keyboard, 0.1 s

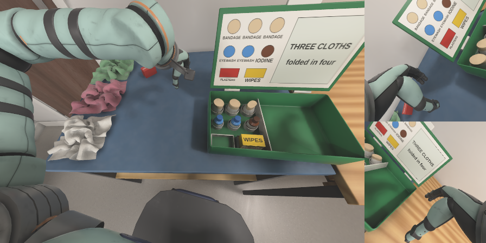R 463 219 124, 0 100 0, 6 0 100, 81, tips 13 -10 103, 18 88 105, 3 89 105. L -23 259 313, -4 99 10, -39 8 -92, 51, tips 12 -8 104, 17 -71 105, 3 -71 105. Base. Head 14 43. Camera 1212, -6 86 51, 100 7 0

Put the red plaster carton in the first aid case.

L> a12 w10 q3 z3
